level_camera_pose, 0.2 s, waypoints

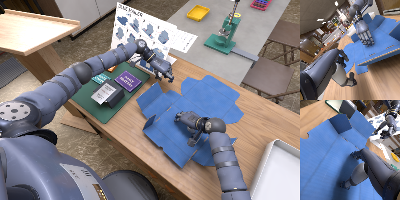R 139 778 315, 0 100 3, -63 -2 77, 96, tips 16 -7 123, 21 106 124, 4 106 125, -13 107 121, -28 104 102. L 53 705 551, 26 95 -18, -79 32 52, 26, tips 16 -19 107, 16 -75 107, 6 -43 74, -10 -40 66, -22 -39 60. Base. Camera 794, -4 85 53, 100 4 0
R535694329500600503437498577096t500500500i500500500m500500500r500500500l500500500 L513676388526595482421532552026t500500500i500500500m500500500r500500500l500500500 B500500500

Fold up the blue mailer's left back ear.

R535697328500600501436499577096t501499500m501503501l499500500 L519693385515598490416518552025r500500501l501500500
